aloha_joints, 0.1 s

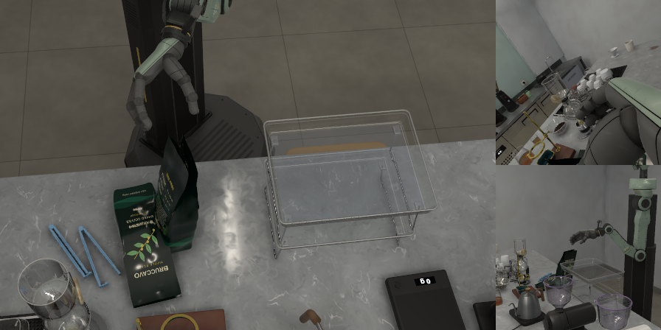R joints 62 -4 141 -7 -67 80, 337 -449 344, 79 -44 -42, -48 -87 0, 84, tips 20 5 149, 27 108 150, 5 108 150, -16 109 145. Torso joints 793. Camera 937 -1002 1483, -30 42 -86, 78 62 4
[1.078, -0.072, 2.467, -0.124, -1.173, 1.390, 0.73, 0.020, 0.005, 0.149, 0.027, 0.108, 0.150, 0.005, 0.108, 0.150, -0.016, 0.109, 0.145, 0.793]

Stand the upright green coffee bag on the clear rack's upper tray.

[1.070, -0.075, 2.448, -0.133, -1.152, 1.397, 0.74, 0.020, 0.005, 0.149, 0.027, 0.108, 0.150, 0.005, 0.109, 0.150, -0.016, 0.109, 0.145, 0.793]
